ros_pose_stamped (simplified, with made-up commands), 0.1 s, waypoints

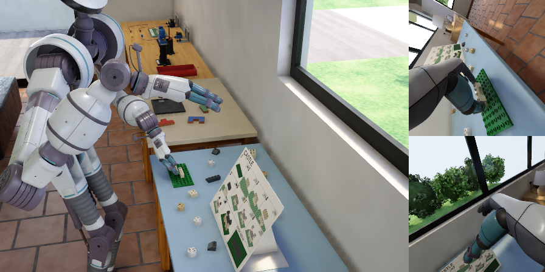R 573 -440 631, 49 63 -60, 85 -52 14, 119, tips 21 -14 152, 30 130 154, 6 130 155. L 366 105 53, 50 21 -84, -38 92 0, 36, tips 22 -20 153, 22 -98 154, 9 -56 79. Base. Camera 772 -1630 1135, -13 88 -46, 99 15 0
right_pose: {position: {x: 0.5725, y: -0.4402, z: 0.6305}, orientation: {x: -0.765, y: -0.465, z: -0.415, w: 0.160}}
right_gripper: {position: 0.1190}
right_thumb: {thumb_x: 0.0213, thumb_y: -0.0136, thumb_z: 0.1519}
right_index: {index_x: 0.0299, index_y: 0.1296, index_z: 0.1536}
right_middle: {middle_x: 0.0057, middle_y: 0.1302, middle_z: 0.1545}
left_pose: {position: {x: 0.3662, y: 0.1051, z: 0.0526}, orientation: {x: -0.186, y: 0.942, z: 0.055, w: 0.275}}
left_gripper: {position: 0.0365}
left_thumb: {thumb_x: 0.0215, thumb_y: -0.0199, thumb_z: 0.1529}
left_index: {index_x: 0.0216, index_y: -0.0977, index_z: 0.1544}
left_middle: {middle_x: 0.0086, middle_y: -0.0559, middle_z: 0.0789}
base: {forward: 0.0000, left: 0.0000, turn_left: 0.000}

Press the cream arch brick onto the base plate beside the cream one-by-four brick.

right_pose: {position: {x: 0.5734, y: -0.4393, z: 0.6296}, orientation: {x: -0.765, y: -0.465, z: -0.415, w: 0.162}}
right_thumb: {thumb_x: 0.0212, thumb_y: -0.0135, thumb_z: 0.1519}
left_pose: {position: {x: 0.3676, y: 0.1057, z: 0.0450}, orientation: {x: -0.187, y: 0.942, z: 0.058, w: 0.274}}
left_gripper: {position: 0.0211}
left_thumb: {thumb_x: 0.0232, thumb_y: -0.0420, thumb_z: 0.1491}
left_index: {index_x: 0.0246, index_y: -0.0763, index_z: 0.1506}
left_middle: {middle_x: 0.0086, middle_y: -0.0560, middle_z: 0.0789}
base: {forward: -0.0005, left: 0.0000, turn_left: 0.000}
